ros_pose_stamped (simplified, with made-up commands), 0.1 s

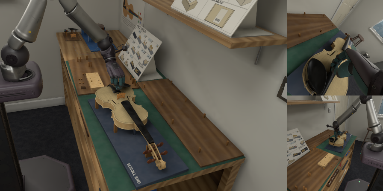R 515 -126 136, 1 0 -100, 22 -98 0, 0, tips 13 38 124, 23 51 124, 6 52 124, -10 42 58, -22 41 53. Base. Camera 150 -1195 775, 37 77 -52, 92 -39 8
pose: {position: {x: 0.5148, y: -0.1264, z: 0.1359}, orientation: {x: 0.994, y: 0.111, z: 0.006, w: 0.001}}
gripper: {position: 0.0000}
thumb: {thumb_x: 0.0126, thumb_y: 0.0376, thumb_z: 0.1241}
index: {index_x: 0.0230, index_y: 0.0514, index_z: 0.1245}
middle: {middle_x: 0.0061, middle_y: 0.0515, middle_z: 0.1241}
ring: {ring_x: -0.0100, ring_y: 0.0418, ring_z: 0.0582}
little: {little_x: -0.0216, little_y: 0.0409, little_z: 0.0527}
base: {forward: 0.0000, left: 0.0000, turn_left: 0.000}

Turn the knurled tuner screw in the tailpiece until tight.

pose: {position: {x: 0.5149, y: -0.1251, z: 0.1352}, orientation: {x: 0.982, y: -0.189, z: 0.005, w: 0.004}}
thumb: {thumb_x: 0.0160, thumb_y: 0.0445, thumb_z: 0.1225}
index: {index_x: 0.0225, index_y: 0.0495, index_z: 0.1237}
middle: {middle_x: 0.0061, middle_y: 0.0510, middle_z: 0.1239}
ring: {ring_x: -0.0105, ring_y: 0.0411, ring_z: 0.0586}
little: {little_x: -0.0212, little_y: 0.0409, little_z: 0.0526}
base: {forward: 0.0000, left: -0.0002, turn_left: 0.000}
